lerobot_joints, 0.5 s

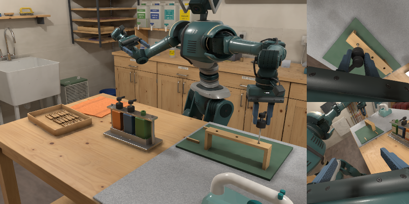R joints 52 32 -31 101 -57 87 -36, 393 -53 316, -36 88 -32, 93 31 -22, 110. L joints 84 100 -81 59 -91 93 19, 227 750 181, 0 1 -100, 87 -50 0, 31. Torso joints 476. Base. Camera 883 1449 565, -33 -88 -33, -93 36 -1
{"right_j1.pos": 51.8, "right_j2.pos": 31.9, "right_j3.pos": -30.6, "right_j4.pos": 101.0, "right_j5.pos": -57.4, "right_j6.pos": 87.3, "right_j7.pos": -36.2, "right_grip.pos": 100, "left_j1.pos": 84.3, "left_j2.pos": 100.4, "left_j3.pos": -80.6, "left_j4.pos": 59.2, "left_j5.pos": -91.2, "left_j6.pos": 93.4, "left_j7.pos": 19.2, "left_grip.pos": 28, "t1.pos": 476.0, "forward.pos": 0.0, "left.pos": 0.0, "turn_left.pos": 0.0}

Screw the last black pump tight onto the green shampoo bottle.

{"right_j1.pos": 51.8, "right_j2.pos": 31.9, "right_j3.pos": -30.6, "right_j4.pos": 101.0, "right_j5.pos": -57.4, "right_j6.pos": 87.3, "right_j7.pos": -36.2, "right_grip.pos": 100, "left_j1.pos": 84.9, "left_j2.pos": 99.6, "left_j3.pos": -74.6, "left_j4.pos": 58.6, "left_j5.pos": -94.9, "left_j6.pos": 99.1, "left_j7.pos": 18.9, "left_grip.pos": 20, "t1.pos": 476.0, "forward.pos": 0.2, "left.pos": -0.2, "turn_left.pos": 0.0}
